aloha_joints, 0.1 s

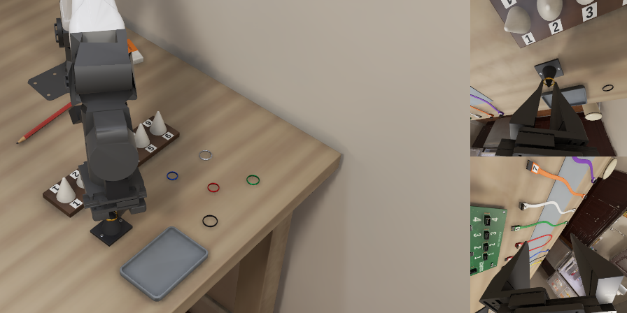R joints -15 -43 145 34 77 37, 298 -299 112, 71 3 -70, 51 67 55, 75. L joints 31 22 95 50 91 4, 384 108 45, 20 -9 -97, 44 90 0, 19. Camera 985 -317 897, -47 53 -71, 69 72 8
[0.534, 0.386, 1.651, 0.881, 1.592, 0.076, 0.25, -0.264, -0.754, 2.538, 0.586, 1.350, 0.654, 1.00]

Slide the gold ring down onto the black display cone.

[0.534, 0.386, 1.676, 0.853, 1.592, 0.076, 0.22, -0.264, -0.754, 2.538, 0.586, 1.350, 0.654, 1.00]
